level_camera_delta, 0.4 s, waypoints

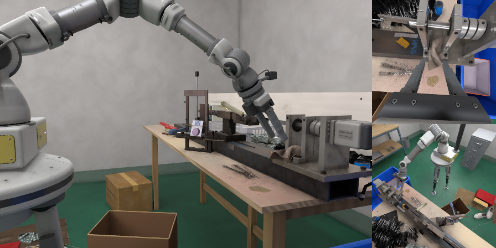R 262 121 780, 54 82 19, 32 1 -95, 46. Camera 1023, 0 11 99, 100 1 0

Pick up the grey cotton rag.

R505505499500501499500
